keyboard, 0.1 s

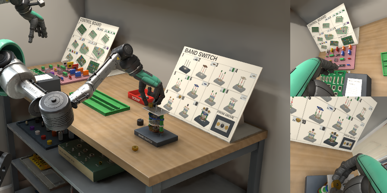R 25 551 1443, 0 100 0, 100 0 8, 14, tips 16 33 124, 24 60 125, 6 63 125, -10 41 57, -22 41 51. L -479 397 1845, 0 100 0, -32 0 -95, 96, tips 15 12 123, 21 -106 124, 4 -106 125, -13 -107 122, -28 -104 102. Base. Camera 1525, 0 34 94, 100 -1 0

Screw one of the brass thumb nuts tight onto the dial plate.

R> q10 z2
